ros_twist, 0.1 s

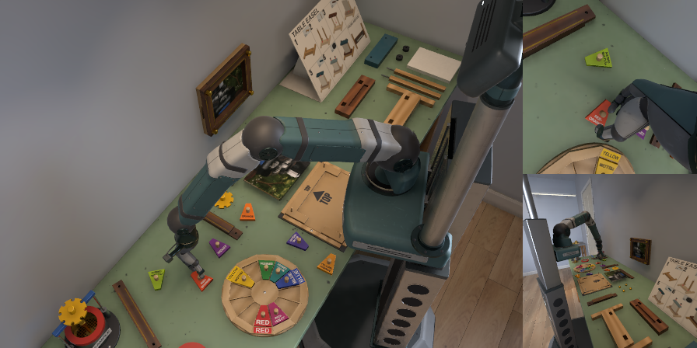R 532 269 54, -52 30 -80, 69 -39 -60, 14, tips 17 23 124, 18 60 108, 6 44 74. Base. Camera 128 846 1424, 19 -57 -80, -96 -27 -3

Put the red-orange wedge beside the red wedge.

twist: {linear: {x: -0.007, y: -0.003, z: -0.042}, angular: {x: 0.00, y: 0.00, z: 0.00}}
gripper: {position: 0.014}
thumb: {thumb_x: 0.000, thumb_y: 0.000, thumb_z: 0.000}
index: {index_x: 0.000, index_y: 0.000, index_z: 0.000}
middle: {middle_x: 0.000, middle_y: 0.000, middle_z: 0.000}
cmd_vel: {linear: {x: 0.000, y: 0.000}, angular: {z: 0.00}}
